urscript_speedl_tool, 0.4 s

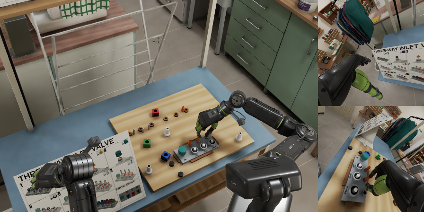R 238 1208 961, -15 99 -4, -96 -15 -25, 9, tips 15 30 124, 15 65 125, 7 43 74, -10 40 66, -22 39 59. L -258 916 521, 0 100 0, 91 0 -42, 96, tips 15 12 123, 21 -106 124, 4 -106 125, -13 -107 122, -28 -104 102. Base. Camera 1287, 3 73 68, 100 -3 0

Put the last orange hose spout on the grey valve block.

speedl(in_tool([-0.004, 0.011, -0.061, 0.00, 0.00, 0.01]), a=5) # right
rq_move(231) # right
set_thumb([0.000, 0.000, 0.000]) # right
set_index([0.000, 0.000, 0.000]) # right
set_middle([0.000, 0.000, 0.000]) # right
set_ring([0.000, 0.000, 0.000]) # right
set_little([0.000, 0.000, 0.000]) # right
speedl(in_tool([0.000, -0.001, 0.000, 0.00, 0.00, 0.00]), a=5) # left
rq_move(0) # left
set_thumb([0.000, 0.000, 0.000]) # left
set_index([0.000, 0.000, 0.000]) # left
set_middle([0.000, 0.000, 0.000]) # left
set_ring([0.000, 0.000, 0.000]) # left
set_little([0.000, 0.000, 0.000]) # left
set_base([0.000, 0.000, 0.000])
